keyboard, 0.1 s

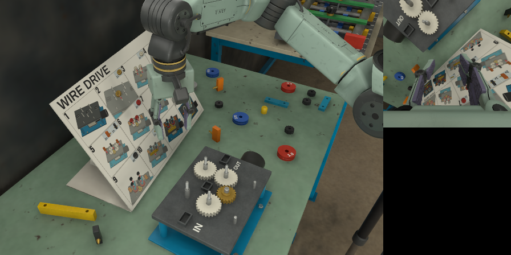R -44 476 571, 0 100 1, -95 0 -32, 54. Base. Camera 1467, 0 65 76, 100 0 0

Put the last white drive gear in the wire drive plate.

B 4 3 0.0
